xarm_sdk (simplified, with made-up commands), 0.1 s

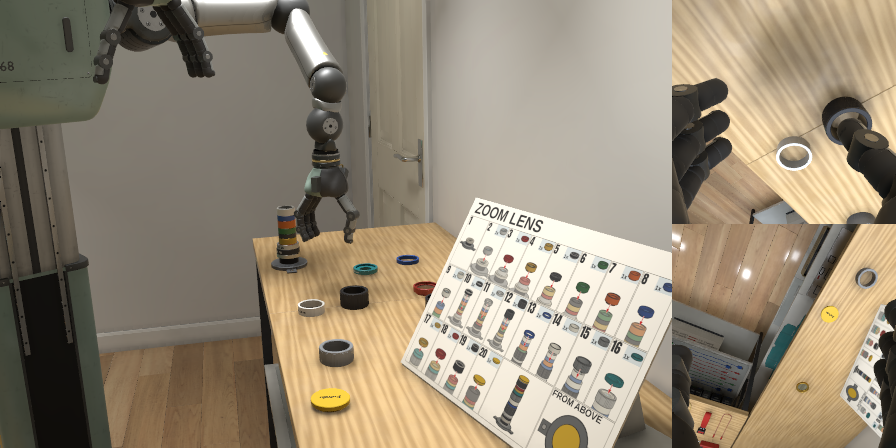R 514 45 1348, 0 0 -100, 0 100 0, 126, tips 0 -75 145, 23 74 147, 0 74 147, -23 74 147. L 311 503 981, -1 -1 -100, 93 36 -1, 75, tips 0 47 145, 23 -45 146, 0 -46 147, -23 -45 146. Base. Camera 1449 -395 1363, -76 61 -24, 64 77 -5
right.set_servo_cartesian([514.1, 44.7, 1348.5, -179.9, 0.0, 180.0])
right.set_gripper_position(850)
right.move_thumb(0.0, -75.3, 145.1)
right.move_index(23.0, 73.6, 146.7)
right.move_middle(0.0, 73.6, 146.7)
right.move_ring(-23.0, 73.6, 146.7)
left.set_servo_cartesian([310.6, 502.5, 980.7, -179.4, 0.3, 111.2])
left.set_gripper_position(506)
left.move_thumb(0.0, 47.1, 144.8)
left.move_index(23.0, -45.3, 146.3)
left.move_middle(0.0, -45.6, 146.5)
left.move_ring(-23.0, -45.2, 146.2)
base.move(0.0, 0.0, 0.0)

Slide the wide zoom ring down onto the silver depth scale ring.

right.set_servo_cartesian([514.7, 45.3, 1348.2, -179.9, -0.1, 180.0])
left.set_servo_cartesian([362.2, 491.3, 954.5, -179.6, 0.1, 111.2])
left.set_gripper_position(509)
left.move_thumb(0.0, 47.5, 144.8)
left.move_index(23.0, -45.6, 146.3)
left.move_middle(0.0, -45.2, 146.5)
left.move_ring(-23.0, -45.6, 146.2)
base.move(0.1, 0.0, 0.0)
